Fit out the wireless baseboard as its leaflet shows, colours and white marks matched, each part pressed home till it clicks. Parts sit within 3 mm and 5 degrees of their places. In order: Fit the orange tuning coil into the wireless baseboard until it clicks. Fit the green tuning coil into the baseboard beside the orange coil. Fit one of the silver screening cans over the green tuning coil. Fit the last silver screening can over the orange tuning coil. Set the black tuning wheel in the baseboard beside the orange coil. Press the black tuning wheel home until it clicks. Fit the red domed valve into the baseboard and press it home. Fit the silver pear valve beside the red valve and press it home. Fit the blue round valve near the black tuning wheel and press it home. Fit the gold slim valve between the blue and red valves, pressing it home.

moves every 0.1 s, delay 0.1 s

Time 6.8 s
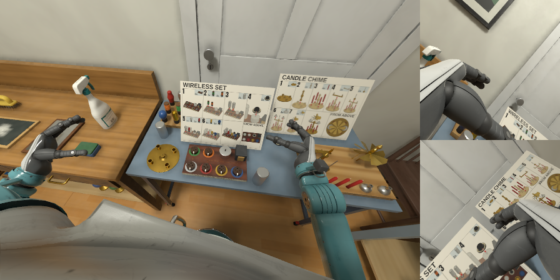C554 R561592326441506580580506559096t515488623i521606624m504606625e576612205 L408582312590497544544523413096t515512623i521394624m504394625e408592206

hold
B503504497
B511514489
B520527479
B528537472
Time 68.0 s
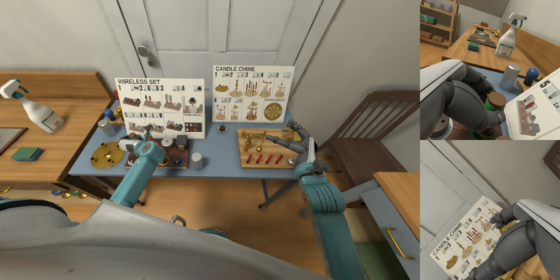C554 R561593327441506580580506559096t515488623i521606624m504606625e576612205 L411634351474551582596505527023t516472624i522435625m504435625e428613250

L499511499
L500512499499501500500e495499499
L500513500e497500500
Lt501467486i497521492m500511496
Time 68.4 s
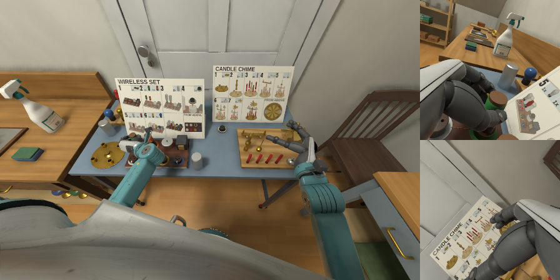C554 R561593327441505580580506559096t515488623i521606624m504606625e576612205 L411635352476549584597505525022t518472624i523435625m504435624e426612250

hold
L499507500
L499502500498498499500
L500499500
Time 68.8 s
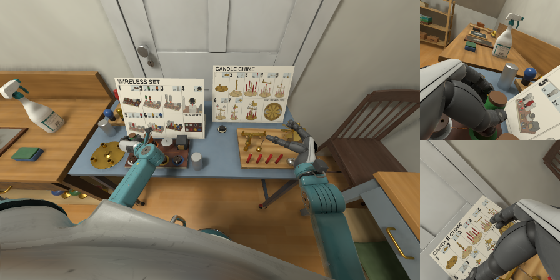C554 R561593327441505580580506559096t515488623i521606624m504606625e576612205 L411635351475550583597505526022t518472624i521435625m504435624e427612249

L500497500499498499500
hold
hold
L499498499500499500500
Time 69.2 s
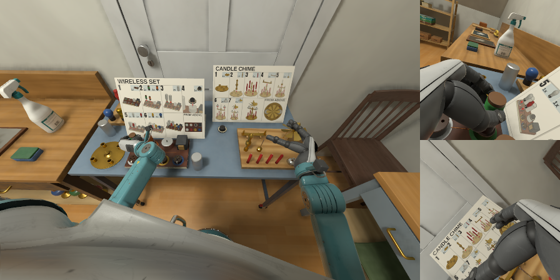C554 R561593326441506580580506559096t515488623i521606624m504606625e576612205 L411634351474551582596505527023t516472624i520435625m503434625e428612250

hold
hold
L500500499t502483495i500511497m501506498
L500501500500499500500t501500500i500501500m500501500
Lt500501500i500499500m500499500
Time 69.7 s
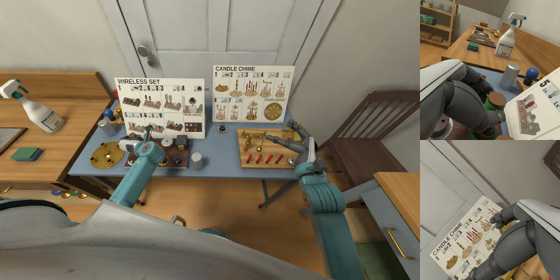C554 R561593326441506580580506559096t515488623i521606624m504606625e576612205 L411634351474551582596505528024t516473624i520434625m503434625e428612250

Lt500501500i500498500m500498500
Lt500501500i500498500m500498500
Lt500502500i500497500m500497500
Lt499509500i500492500m500492500
hold
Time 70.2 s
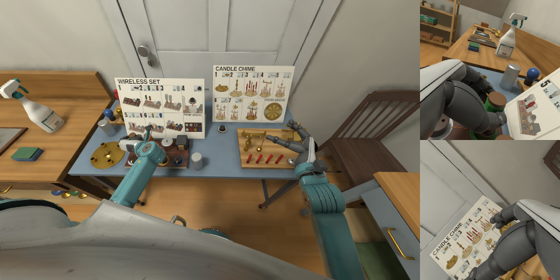C554 R561593326441506580580506559096t515488623i521606624m504606625e576612205 L411635351473551582596505528031t516476624i520430625m503431625e428612250

Lt499505500m501495500
hold
L501496494
L504489485i501500500
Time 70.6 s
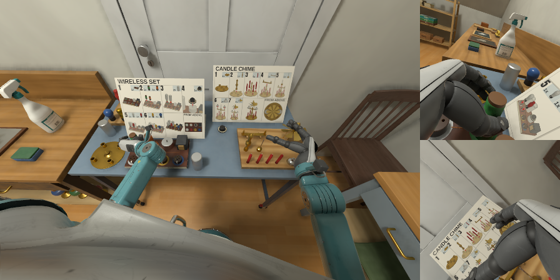C554 R561593326441506580580506559096t515488623i521606624m504606625e576612205 L411634351473551582596505528044t515483624i521424625m504424625e428613250

L506483477t500504500i501495500m500495500
L505480474500501500500t500508500i500491500m500491500e492498477
L494479477500506500500
L478479482500511499500i500496500
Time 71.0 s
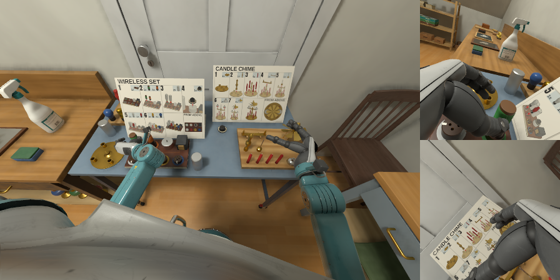C554 R561593326441505580580506559096t515488623i521606624m504606625e576612205 L413627342475551582596505527055t515488625i521418626m504418625e424611240

L465480487499516499500
L459481491499518499500e443467469
L456484496499519499500e441458473
L452488501498519499500e444452479
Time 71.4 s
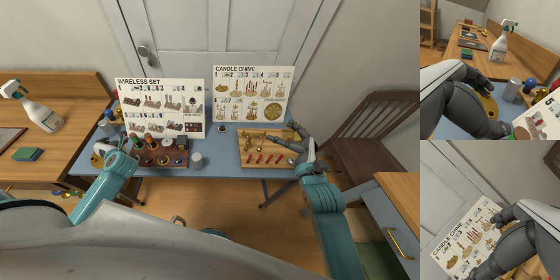C554 R561593326441505580580506559096t515488623i521606624m504606625e576612205 L399619337495553585600503504060t515491625i521416625m504415625e402599227

L447493507498519499500e450450487
L444498513498518499500e457452497
L444502517499516500500e464456508
L444506519499515500500
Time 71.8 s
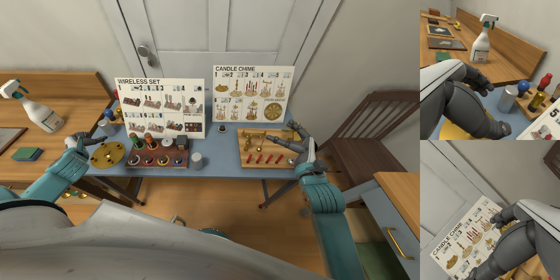C554 R561593326441506580580506559096t515488623i521606624m504606625e576612205 L378617340519555581597501476060t515491625i521416625m504415625e383578225

L445509520499514500500
L446509521498513500500
L452508519498511500500
L462506515499508500500
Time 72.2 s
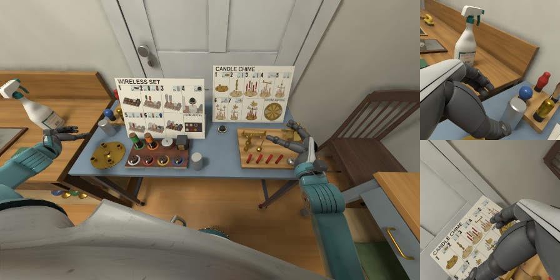C554 R561593327441506580580506559096t515488623i521606624m504606625e576612205 L357620349536557574590500457060t515491625i521416625m504415625e374566239

L476504509500505500500
L489502503
hold
hold
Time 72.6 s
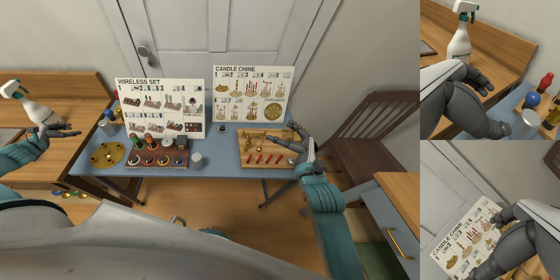C554 R561593327441506580580506559096t515488623i521606624m504606625e576612205 L349622352541556572587500451060t515491625i521416625m504415625e373564245

hold
L508508511
L515517522499500501500
L519522529
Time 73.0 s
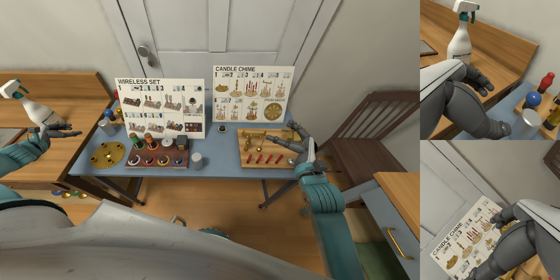C554 R561593327441506580580506559096t515488623i521606624m504606625e576612205 L351624355540557572587500451060t515491625i521416625m504415625e374568249

L519523529
L518521526
L516518523
L513516520
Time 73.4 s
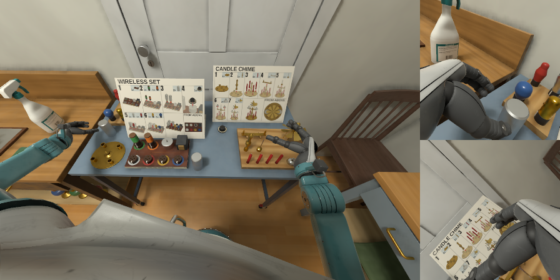C554 R561593327441506580580506559096t515488623i521606624m504606625e576612205 L358633366540557571587500451060t515491625i521416625m504415625e380576259

L511514518
L510513516
L508511514
L505507508
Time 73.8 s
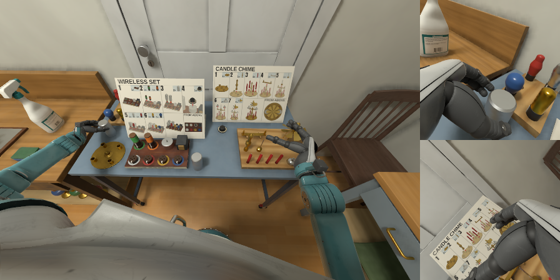C554 R561593327441506580580506559096t515488623i521606624m504606625e576612205 L362639374540557571587500451060t515491625i521416625m504415625e385581267

hold
L500500500
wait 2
Lt500494500i500505500m500506500
Lt500488500i500511500m500511500
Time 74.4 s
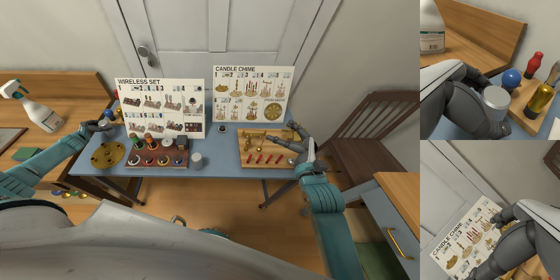C554 R561593327441506580580506559096t515488623i521606624m504606625e576612205 L363640375540558571587500451060t515491625i521416625m504416625e386581268

Lt500488500i500512500m500512500
Lt500494500i500507500m500507500
Lt500496499i500501499m500500499
Lt501486497i500505498m500502498
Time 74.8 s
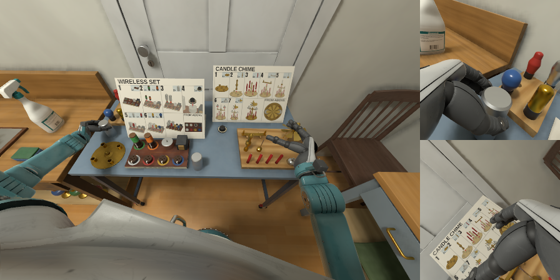C554 R561593327441506580580506559096t515488623i521606624m504606625e576612205 L363640375540558571587501451043t515483625i521426626m504424626e386581268

Lt502478495i499511497m500505498
Lt502480496m500507499
Lt501479495i499515497m500510498
hold
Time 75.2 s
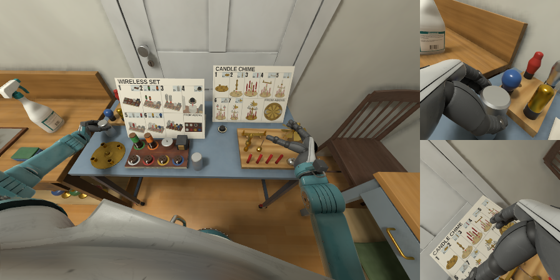C554 R561593327441506580580506559096t515488623i521606624m504606625e576612205 L363640375540558571587501451041t515480624i521425625m504423625e386581268

hold
hold
hold
hold
L500490500
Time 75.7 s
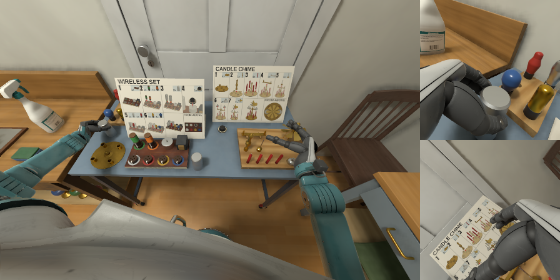C554 R561593327441506580580506559096t515488623i521606624m504606625e576612205 L363640375540558571587501451040t515480624i521426625m504424625e386581268

L501480499
L507474494500501500500
L516474486499503500500e481479477
L527472478499505500500e480477470
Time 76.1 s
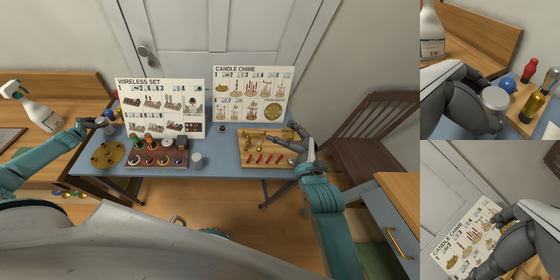C554 R561593327441506580580506559096t515488623i521606624m504606625e576612205 L366631372541558570587500450040t515480624i521426625m504424625e380575261

L535470473500506500500e483478465
L539470471500507500500e487480466
L540470471500507500500e489478469
L541472472500508500500e492480473
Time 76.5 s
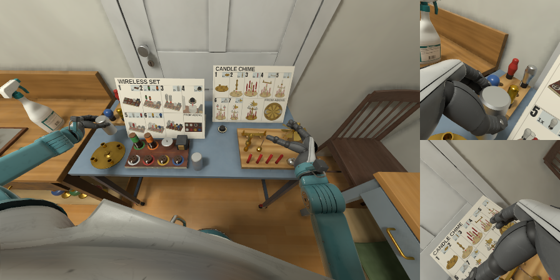C554 R561593327441505580580505559096t515488623i521606624m504606625e576612205 L382618360546559566582500443040t515480624i521426625m504424625e374566247

L543474475500509500500e495485476
L545479481500511500500e498492484
L546485487500513500500e498493495
L540492495500513500500e498494505
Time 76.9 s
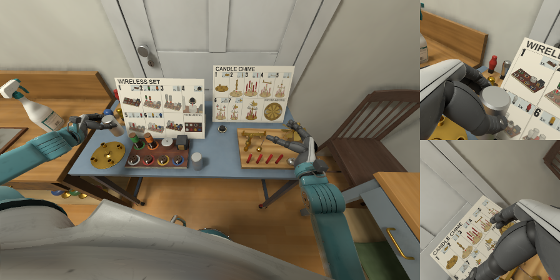C554 R561593327441506580580506559096t515488623i521606624m504606625e576612205 L401609352555559559572501431040t515480624i521426625m504424625e372561240

L531497500500511501500e498494511
L517500501e499497508
L506501500500503500500
hold
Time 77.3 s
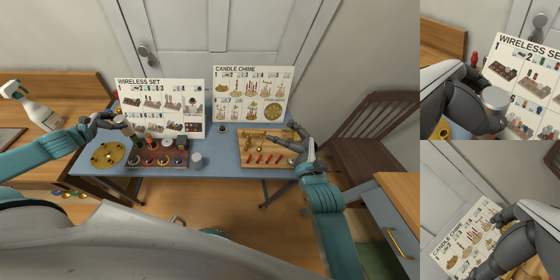C554 R561593327441506580580506559096t515488623i521606624m504606625e576612205 L410609351560560553565501424040t515480624i521426625m504424625e372559243

hold
hold
hold
L502506500
L504513501500500501500
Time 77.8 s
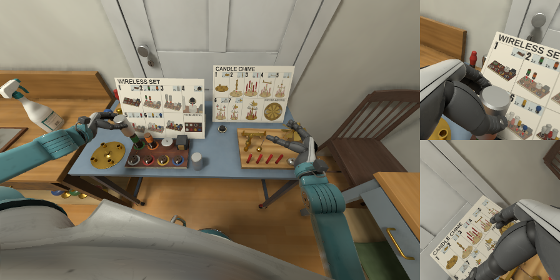C554 R561593326441506580580506559096t515488623i521606624m504606625e576612205 L410609351561560552565501424040t515480624i521426625m504424625e372560243

L503520501
L501524500
L500527499
L501528500
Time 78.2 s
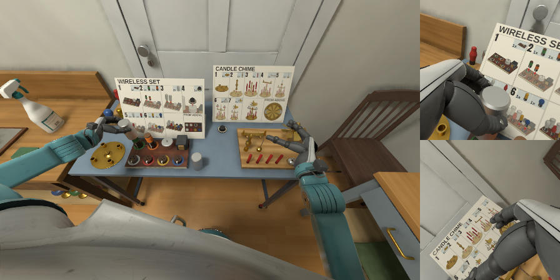C554 R561593326441506580580506559096t515488623i521606624m504606625e576612205 L411618352560560552565502424040t515480624i521426625m504424625e375568243

L501526500
L500523500
L500517499
L500510499
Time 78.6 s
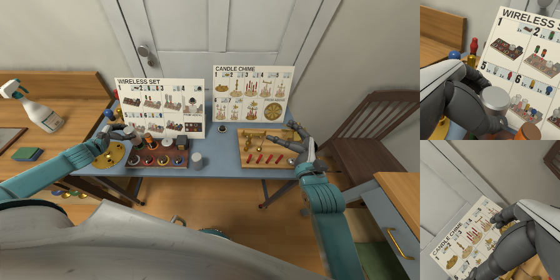C554 R561593326441506580580506559096t515488623i521606624m504606625e576612205 L411628352560560552565502424040t515480624i521426625m504424625e378576243

L500507500
L500505500
L500503500t500479496i500514498m501510498
hold
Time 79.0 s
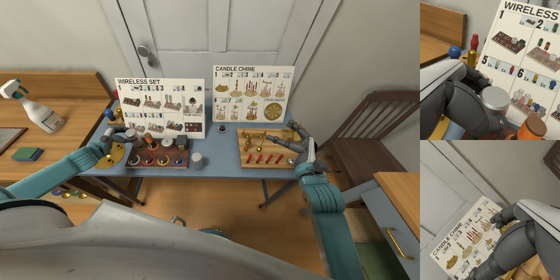C554 R561593326441506580580506559096t515488623i521606624m504606625e576612205 L411631352560560552565502424040t515480624i521426625m504424625e379577243

hold
Lt501482496i499511498m500508498
Lt502485497i499508498m500507498
L500501500t502478495i499512497m500509497
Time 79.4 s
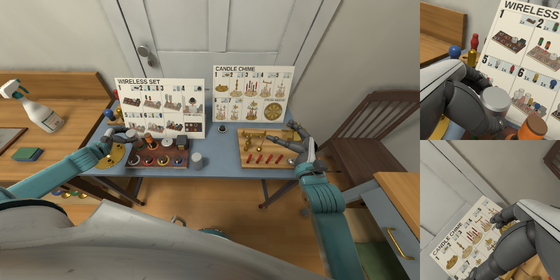C554 R561593326441506580580506559096t515488623i521606624m504606625e576612205 L411631351560560552565502424041t513481624i521427625m504424625e379578243

L500504500t503477494i500513497
L500507500t503475494i500514497m501510498
L500510500t503472492i499517496m501511497
L500511500t503469490i499519495m501513496
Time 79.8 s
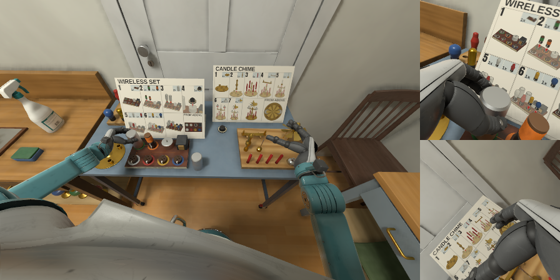C554 R561593326441506580580506559096t515488623i521606624m504606625e576612205 L411633351560560552565502424040t514481624i522427625m504424625e381580243

L500511500t503470491i499518495m500512496
L501512499t502470491i499519495m500513496
L500514499t501468490i499521494
L500514498
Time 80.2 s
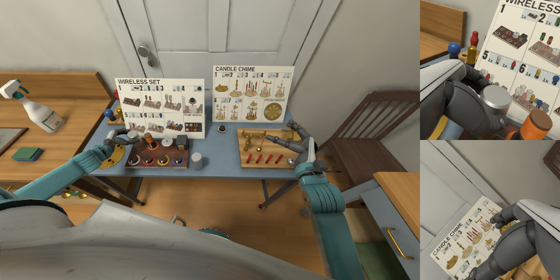C554 R561593327441505580580506559096t515488623i521606624m504606625e576612205 L411635353560559553564503424039t517480624i522426625m505425624e382582243

Lt501468490m500511498
L500508498e498497503
L500501498e494492503
L501497499e494491502
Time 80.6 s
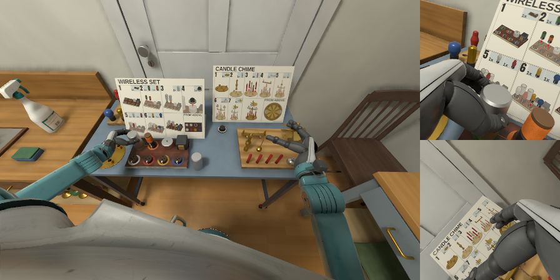C554 R561593327441505580580506559096t515488623i521606624m504606625e576612205 L411636352560560553565503424039t518480624i523427625m505425625e381581244

L501495499e496494501
L501495499
L500495499
hold
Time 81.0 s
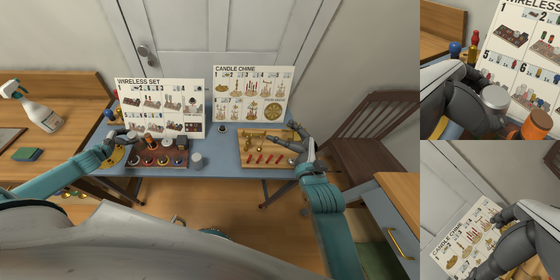C554 R561593326441506580580506559096t515488623i521606624m504606625e576612205 L411635351560561552565502424039t516480624i522427625m504424625e381579243

hold
L500496499t502483497i499511498m500507499
L500497499t501500500i500501500m500501500
Lt500501500i500499500m500499500
Lt500501500i500499500m500499500
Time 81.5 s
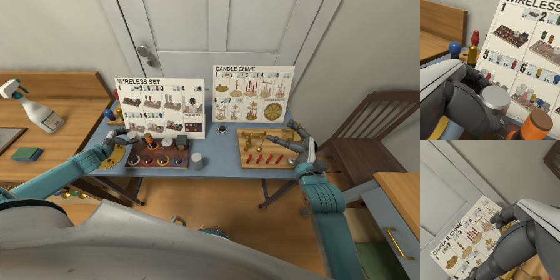C554 R561593326441506580580506559096t515488623i521606624m504606625e576612205 L411635352560561552565502424043t516482624i522425625m504423626e380579243

Lt500501500i500499500m500498500
Lt500502500i500498500m500498500
Lt500509500i500492500m501491500
Li500490500
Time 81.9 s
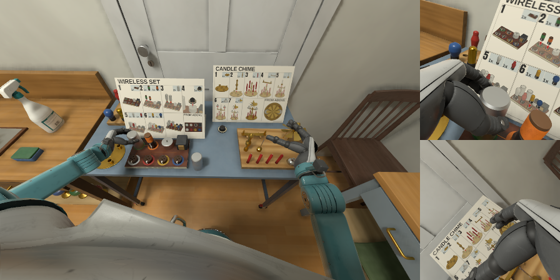C554 R561593326441506580580506559096t515488623i521606624m504606625e576612205 L411634352560560552565502424050t516485624i522421626m504419626e380579243

Lt499507500i500494500m500496500
Lm500501500
R498495505t500505501i500495501m500494500 L496497497i499501500
R495487514499498499500t500511501i500489501m500489500 L489490490
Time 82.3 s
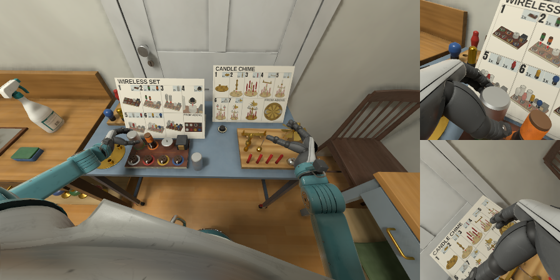C554 R561592327441506580580506559096t515489623i521604625m504605625e576612206 L411634351560560552565502424061t515491624i522415626m504415626e380578243

R490478525498497498500t500511501i500488501m500488500 L483483486
R486470532497496497500t500513500i500488500m500488500 L480479485500499500500t500499500
R482466535496495496500t500511500i500490500m500488500 L483477491500495499500
R477466535495494495500t500511500i500494500m500496500 L491474501501489499500
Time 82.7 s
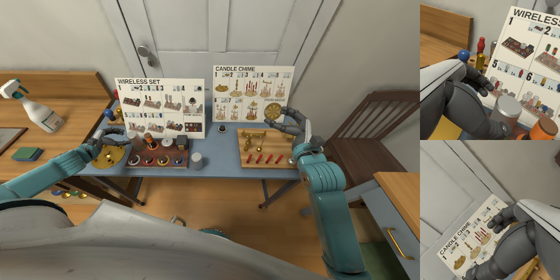C554 R555581339436511576577505563069t515505624i521588626m504589625e580611225 L403626346559560554567501426061t515491624i521415626m504415626e376570237

R471468531494492494500t500502500i500499500m500499500e508481558 L499474509502485498500
R464470526493490492500t500504500i500497500m500498500e508477556 L505476510502482498500
R458476517492489491500t501519498i500487499m500491499e511473550 L511480503502482498500e511521498
R452484506492488490500t499500500i500499500m500498500e509474541 L518485492502482498500e517528493
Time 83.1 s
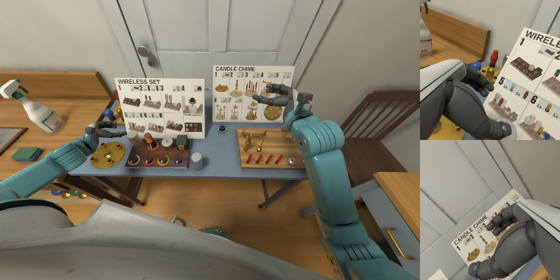C554 R540569350429525566568504573054t515514624i521582625m504584625e583602248 L404615349545557568583501444060t515491624i521415626m504416626e379575235

R451495495493488489500t500495500e510475531 L524491482502482498500e525534487
R452506487493488489500m500503500e504483521 L529496473503482498500e533539483
R459517481494488490500e499494509 L528499472503485498500
R466528476495489491500e497504497 L523500476502488499500
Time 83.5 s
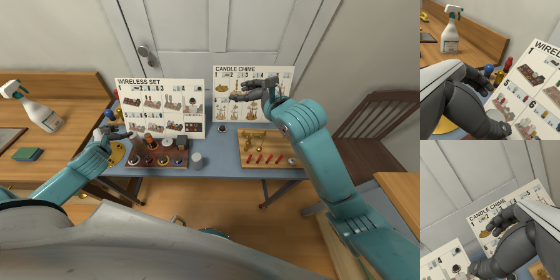C554 R520572345424542550556502583060t515510624i521584626m504585625e584595257 L415613340528554580594500466060t515491624i521415626m504416626e391590229

R476536474496492493500e498512485 L515500485501492499500
R484541473497494494500e498518475 L507500493
R491544473498495495500
R495546474498495496500 L500501500
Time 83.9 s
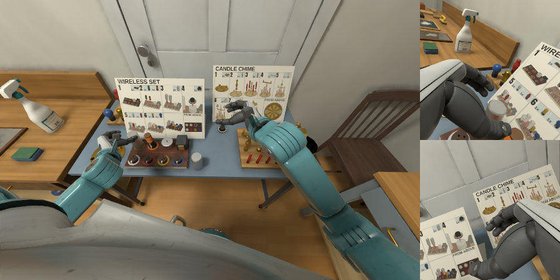C554 R513589333424551541548500588061t515509624i521585626m504585625e584601248 L418613336523552582596500473060t515491624i521415626m504416626e396594227

R499547474498496497500
R500546474499497498500
R500545474499498498500e508509465
R500545475499498498500
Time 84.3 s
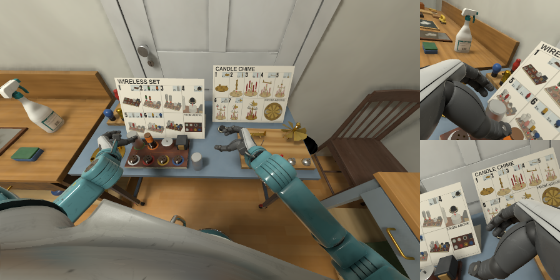C554 R513608322425555536544500590061t515509624i521585626m504585625e587606233 L418613336523553582596500473060t515491624i521415626m504416626e396594227

R501539479499498498500
R501531483499498498500
R500519489
R500509495
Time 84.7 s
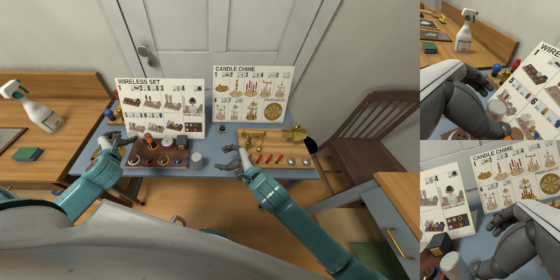C554 R513621315425557534541500591061t515509624i521585626m504585625e588608224 L418613336523553582596500473060t515491624i521415626m504416626e396594227

hold
hold
hold
R488507505
R476516511
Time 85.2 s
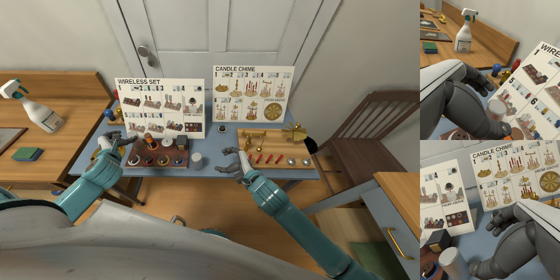C554 R513622315425557534541500591061t515509624i521585626m504585625e586609224 L418613336523553582596500473060t515491624i521415626m504416626e396594227

R469521513500499500500e471507513
R468522513e471506513
R471520513e471504511
R475518511e473503509
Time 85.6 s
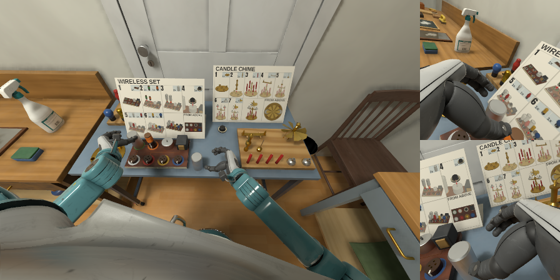C554 R500631320425557533540500592061t515509624i521585626m504585625e574611228 L418613336523553582596500473060t515491624i521415626m504416626e396594227

R479516510
R481515508
R483512507
R486510506
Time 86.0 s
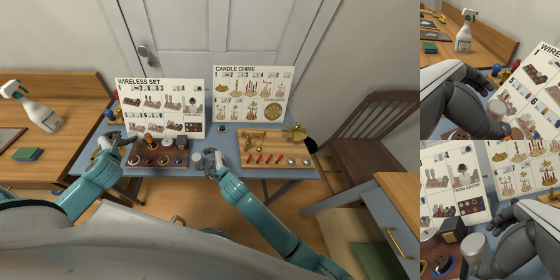C554 R491637324425557533540500592061t515509624i521585626m504585625e564612231 L418613336523553582596500473060t515491624i521415626m504416626e396594227

R492506504
hold
R500501500
hold
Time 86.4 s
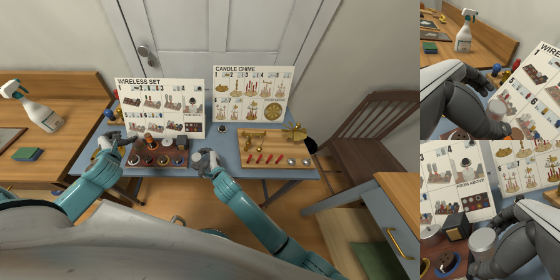C554 R488640325425557533540500591061t515509624i521585626m504585625e562612232 L418613336523553582596500473060t515491624i521415626m504416626e396594227

R500500500
Rt500507500i500495500m500495500
Rt500513500i500489500m500489500
Rt500513500i500488500m500488500
Rt500510500i500489500m500489500
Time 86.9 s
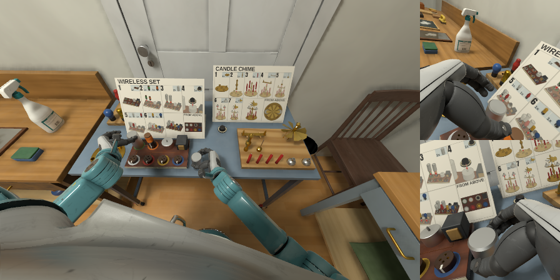C554 R488640325425557533541500591043t515518625i521576626m504577625e562612232 L418613336523553582596500473060t515491624i521415626m504416626e396594227

Rt500504499i500498499m500501500
Rt501514497i500494498m500499499
Rt502523494i499490497m500497498
Rt502521495i499488497m500494498
